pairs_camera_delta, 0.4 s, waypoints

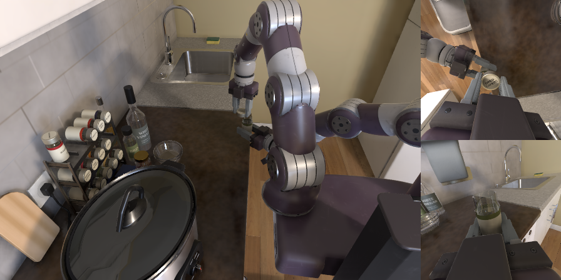R 138 -48 1087, -65 -43 62, 76 -44 49, 41. L 119 -109 1000, 2 77 64, -84 -33 43, 40. Camera 738, -3 -77 -64

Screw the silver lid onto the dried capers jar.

R: position x=+0 y=+0 z=-1 rotation rx=+0.0 ry=+0.0 rz=-0.1 grip=-10 | L: position x=+26 y=-9 z=+12 rotation rx=+0.2 ry=-14.7 rz=-12.7 grip=-10
